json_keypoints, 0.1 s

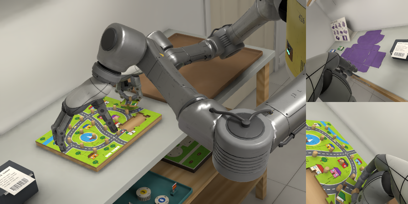R 593 -329 862, 2 0 -100, 93 -37 2, 1, tips 18 38 122, 19 62 124, 7 47 74, -11 45 65. L 694 223 1111, -1 0 -100, -97 -26 1, 104, tips 9 10 133, 25 -112 135, 6 -113 135, -11 -113 131. Base. Camera 570 1200 1764, -3 -85 -52, -99 9 -10
{"right": {"points": [590.8, -328.2, 981.9, 583.2, -324.7, 861.8, 602.4, -332.4, 862.1], "thumb": [17.5, 37.7, 122.2], "index": [19.2, 61.9, 124.4], "middle": [7.2, 47.2, 74.2], "ring": [-10.7, 44.8, 65.3]}, "left": {"points": [694.5, 222.6, 1231.2, 634.1, 206.6, 1111.6, 753.5, 238.6, 1110.9], "thumb": [8.8, 9.9, 133.1], "index": [24.9, -112.4, 134.9], "middle": [6.5, -112.6, 135.3], "ring": [-11.3, -113.2, 131.3]}, "base": [0.0, 0.0, 0.000]}

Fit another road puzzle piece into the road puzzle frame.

{"right": {"points": [599.5, -274.5, 980.3, 591.9, -270.9, 860.2, 609.4, -280.6, 860.5], "thumb": [18.5, 41.2, 121.2], "index": [19.3, 58.8, 123.0], "middle": [7.2, 47.2, 74.1], "ring": [-10.7, 44.3, 65.7]}, "left": {"points": [694.6, 223.2, 1231.1, 634.2, 207.1, 1111.4, 753.6, 239.2, 1110.7]}}
